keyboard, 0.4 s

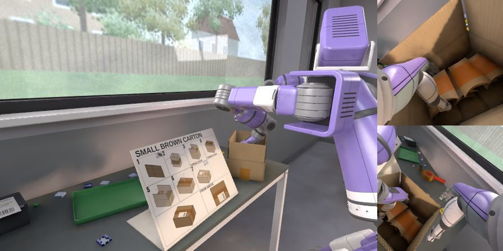R 339 226 1168, -1 100 -9, -99 0 10, 96, tips 15 -12 123, 21 106 124, 4 107 125, -12 107 122. L 309 406 1022, 12 99 -4, 93 -13 -34, 84, tips 14 1 124, 22 -98 125, 4 -98 125, -13 -99 122. Base. Camera 477, 0 22 98, 100 -2 0

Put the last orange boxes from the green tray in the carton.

R> x11 thumb 0 10 1 index 0 -10 1 middle 0 -8 0 ring 0 -4 0 L> thumb 0 13 -1 index 0 -8 -1 middle 0 -4 0 ring 0 -3 0
